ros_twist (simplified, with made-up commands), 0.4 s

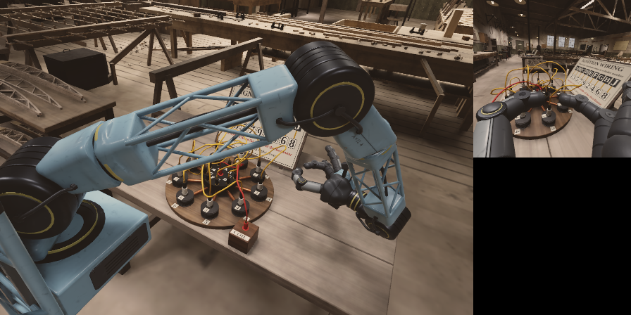R 617 -335 1111, 36 93 -1, 93 -36 1, 23, tips 0 -24 158, 30 124 157, 0 22 160, -30 125 156. Base. Camera -121 -454 1621, 75 35 -56, 46 -88 6

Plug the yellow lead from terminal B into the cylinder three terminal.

twist: {linear: {x: -0.009, y: -0.022, z: 0.046}, angular: {x: 0.00, y: 0.00, z: 0.00}}
gripper: {position: 0.023}
thumb: {thumb_x: 0.000, thumb_y: 0.000, thumb_z: 0.000}
index: {index_x: 0.000, index_y: 0.000, index_z: 0.000}
middle: {middle_x: 0.000, middle_y: 0.000, middle_z: 0.000}
ring: {ring_x: 0.000, ring_y: 0.000, ring_z: 0.000}
cmd_vel: {linear: {x: 0.000, y: 0.000}, angular: {z: 0.000}}
